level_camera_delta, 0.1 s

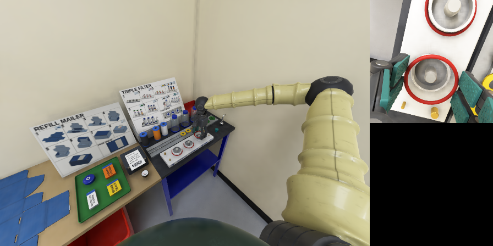R 99 587 613, 0 100 0, -61 0 79, 69. Base. Head -16 39. Camera 1464, 0 63 78, 100 0 0

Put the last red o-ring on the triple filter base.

R500509499500500500496 B500500500
